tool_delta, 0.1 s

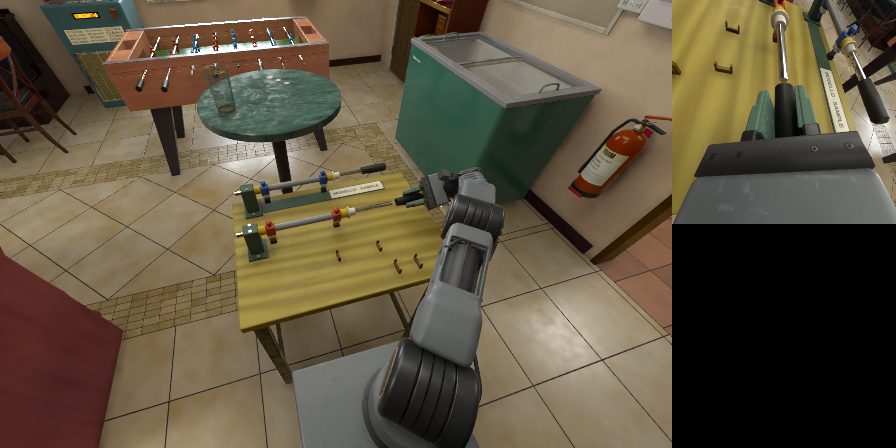R 223 595 620, -96 27 -11, -24 -50 83, 27. Camera 692, 0 75 66, 100 0 0

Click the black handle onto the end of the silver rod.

R502500507499501500473
